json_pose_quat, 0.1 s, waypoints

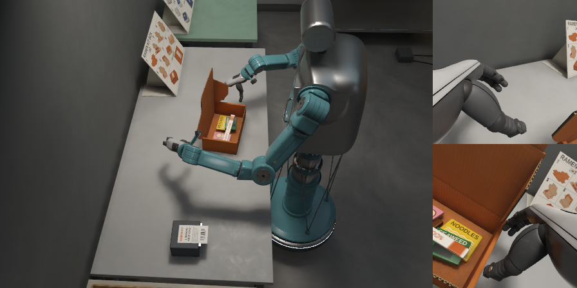R 421 -135 110, 1 24 -97, 100 1 2, 72, tips 15 3 125, 21 90 125, 4 90 125. L 572 237 158, 0 -74 -68, -100 -1 1, 72, tips 15 -3 124, 22 -90 125, 4 -90 125. Base. Camera 130 1323 1485, 16 -63 -76, -97 -23 -2
{"right": {"position": [0.421, -0.135, 0.110], "rotation": [0.081, -0.697, -0.706, -0.093], "gripper": 0.072, "thumb": [0.015, 0.003, 0.125], "index": [0.021, 0.090, 0.125], "middle": [0.004, 0.090, 0.125]}, "left": {"position": [0.572, 0.237, 0.158], "rotation": [0.286, 0.650, -0.645, 0.284], "gripper": 0.072, "thumb": [0.015, -0.003, 0.124], "index": [0.022, -0.090, 0.125], "middle": [0.004, -0.090, 0.125]}, "base": [0.000, 0.000, 0.000]}

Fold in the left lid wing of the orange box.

{"right": {"position": [0.418, -0.130, 0.090], "rotation": [0.083, -0.699, -0.706, -0.081], "thumb": [0.015, 0.002, 0.125]}, "left": {"position": [0.578, 0.233, 0.155], "rotation": [0.283, 0.651, -0.644, 0.286], "middle": [0.004, -0.089, 0.125]}}
